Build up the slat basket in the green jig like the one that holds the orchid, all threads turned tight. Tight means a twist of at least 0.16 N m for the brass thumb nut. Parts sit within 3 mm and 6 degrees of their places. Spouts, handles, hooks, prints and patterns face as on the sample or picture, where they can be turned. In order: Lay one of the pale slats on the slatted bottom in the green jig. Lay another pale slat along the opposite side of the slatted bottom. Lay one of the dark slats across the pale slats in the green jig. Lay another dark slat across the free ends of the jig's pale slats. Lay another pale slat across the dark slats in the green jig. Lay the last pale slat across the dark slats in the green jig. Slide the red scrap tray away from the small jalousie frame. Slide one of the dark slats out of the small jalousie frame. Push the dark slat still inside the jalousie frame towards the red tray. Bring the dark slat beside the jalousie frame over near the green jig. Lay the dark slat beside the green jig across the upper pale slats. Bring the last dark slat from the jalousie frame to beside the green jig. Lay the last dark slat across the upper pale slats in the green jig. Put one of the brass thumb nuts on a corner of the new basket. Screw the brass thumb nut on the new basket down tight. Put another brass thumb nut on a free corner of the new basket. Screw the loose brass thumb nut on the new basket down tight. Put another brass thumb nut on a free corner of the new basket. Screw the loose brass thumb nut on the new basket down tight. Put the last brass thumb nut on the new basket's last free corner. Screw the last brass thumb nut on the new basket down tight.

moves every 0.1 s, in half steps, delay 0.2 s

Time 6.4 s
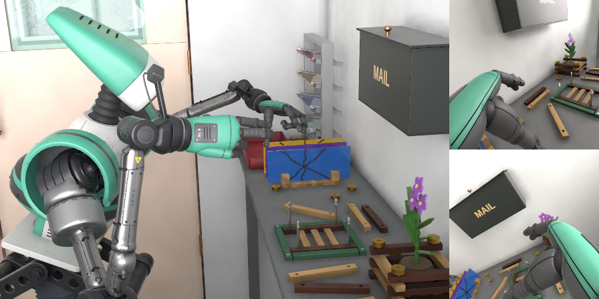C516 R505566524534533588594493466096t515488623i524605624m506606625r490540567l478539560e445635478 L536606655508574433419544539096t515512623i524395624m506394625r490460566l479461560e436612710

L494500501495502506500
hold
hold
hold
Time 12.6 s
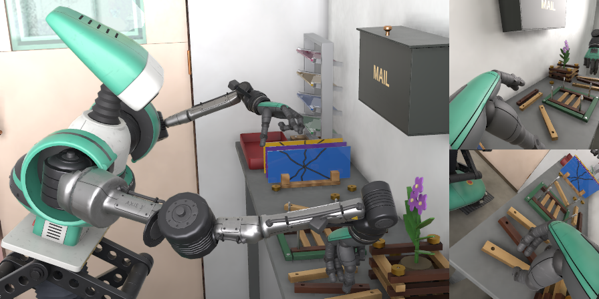C516 R553638506499600500474500596024t515527624i524567625m506566625r490540566l479539559e483600496 L535606655504570429418543538096t515512623i524395624m506394625r490460566l479461560e436612710

Rt500503500i500499500m500498500r500500499l500501500
R498500500t500498501m500500501r500500501l500500501
Rt500501500m500499500
Rt500506499i500497500m500497499r500500499l500500498
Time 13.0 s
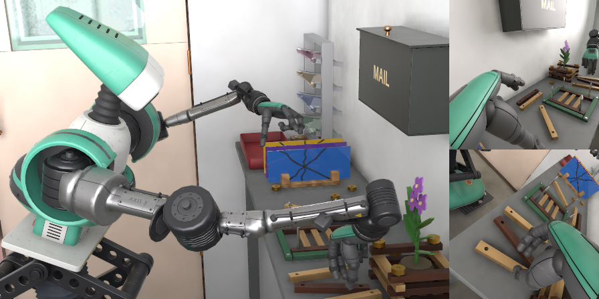C516 R553638507499600500473500596022t515529624i524567625m506566625r490540565l479539559e484599497 L535606655504571429418543538096t515512623i524395624m506394625r490460566l479461560e436612710

R500502500t500496500i500502501m500503500r500500501l501500500
R500512498506500501500t500494500i500503500m500505500
R500526498512502503500r500500501l500500501
R502536498514502503500i500502500
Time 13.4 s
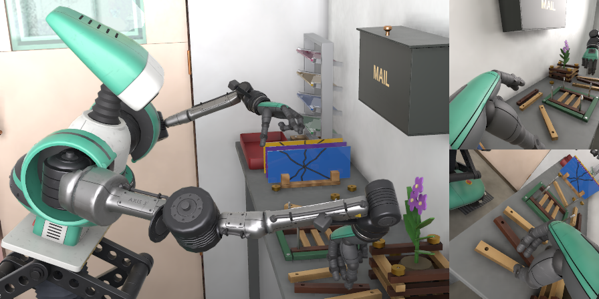C516 R553639507499600500473500596021t515530624i524567625m506566625r490540566l479539559e484599498 L535606655504571429418543538096t515512623i524395624m506394625r490460566l479461560e436612710

R502540498512500503500t500501500i500500501m500499500
R498534498508500503500i500501500m500499500e520478542
R496524500502500500500t500506499i500498499m500498499r500500498l500500499e503502510
R498514500t500502500i500497499m500498500r499500500l501500500e493516489
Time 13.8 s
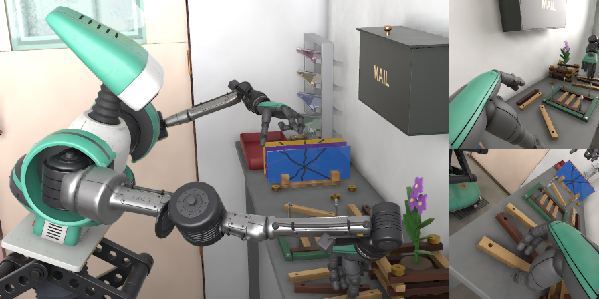C516 R554646507497599509474490596029t515525624i524570626m506569625r490540566l478539560e488596505 L535606655504571429418543538096t515512623i524395624m506394625r490460566l479461560e436612710

Rt500502500i500498500m500499500r499500500e495512491
Rt501505499i500497500m500498500r500501499l500500499
Rt501506499i500497500m500498499r500500497l500500497
R502508502t501509498i499496499m500496499l501500497e510484521
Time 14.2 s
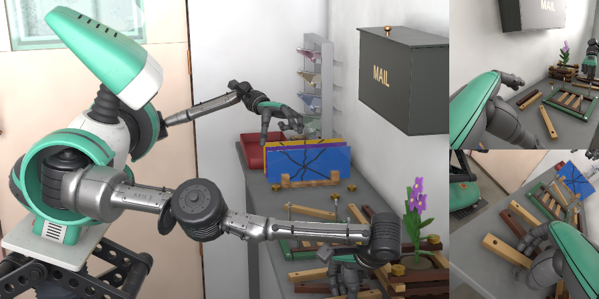C516 R553648507497600510474490596025t515528624i524567625m506568625r490540566l479539559e487598504 L534606655504571429418543538096t515512623i524395624m506394625r490460566l479461560e436612710

R500506502t501508498i499496499r500500497l501501497e515474534
Rm500497500r500500497l501501498e510482523
R498504500i500497500l500500498
Rr500500497l500500498
